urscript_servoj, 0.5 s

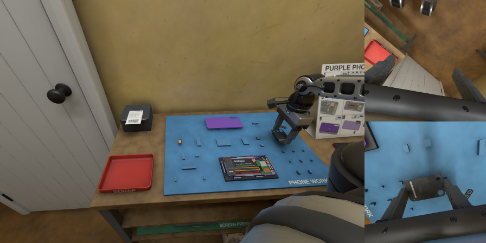R joints 68 105 -91 89 -84 68 -76, 244 -618 55, 0 -1 -100, 85 -52 0, 68. L joints 115 47 -80 124 -59 102 -97, 300 150 305, 0 0 -100, 0 100 0, 110. Torso joints 414. Base. Head -35 39. Camera 110 -49 477, 63 -44 -64, -57 -82 0
servoj([1.1857, 1.8381, -1.5857, 1.5470, -1.4606, 1.1851, -1.3320]) # right
rq_move(97) # right
servoj([2.0049, 0.8121, -1.3990, 2.1682, -1.0384, 1.7866, -1.6993]) # left
rq_move(0) # left
set_torso([0.414])
set_base([0.000, 0.000, 0.0000])
set_head([-0.6109, 0.6894])

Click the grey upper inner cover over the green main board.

servoj([1.1789, 1.9872, -1.5902, 2.0103, -1.5909, 1.1559, -0.9853]) # right
rq_move(105) # right
set_head([-0.6089, 0.6892])
